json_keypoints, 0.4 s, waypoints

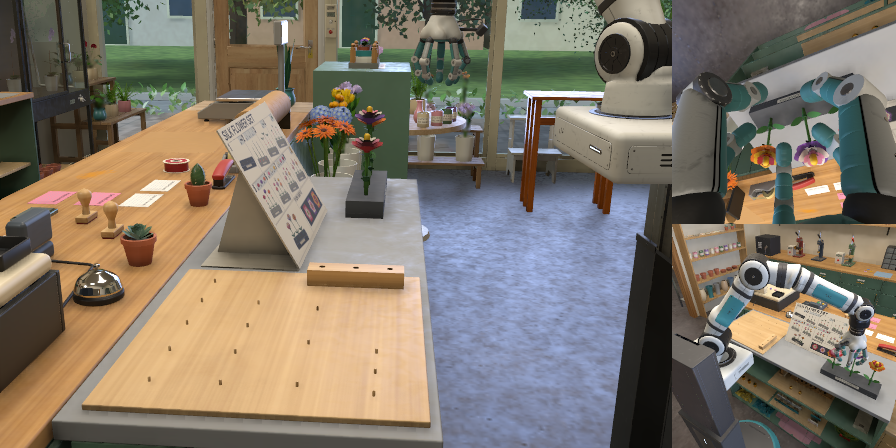R 328 -524 315, 1 0 -100, 99 17 1, 60, tips 0 -38 147, 36 -12 147, 22 31 146, -23 31 146, -36 -12 147. Base. Camera 596 1303 484, -1 -96 -29, -100 1 1
{"arm": {"points": [327.1, -523.8, 434.7, 288.9, -530.9, 314.3, 367.7, -517.6, 315.0], "thumb": [0.0, -37.7, 146.6], "index": [36.2, -12.1, 146.8], "middle": [22.3, 30.6, 146.4], "ring": [-22.6, 30.9, 146.3], "little": [-36.0, -11.7, 146.7]}, "base": [0.0, 0.0, 0.000]}

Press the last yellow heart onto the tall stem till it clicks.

{"arm": {"points": [325.2, -523.8, 434.6, 286.2, -530.7, 314.5, 365.1, -517.4, 314.7], "thumb": [0.0, -37.8, 146.6], "index": [36.3, -12.2, 146.8], "middle": [22.4, 30.6, 146.4], "ring": [-22.8, 31.0, 146.3], "little": [-35.9, -11.3, 146.7]}}
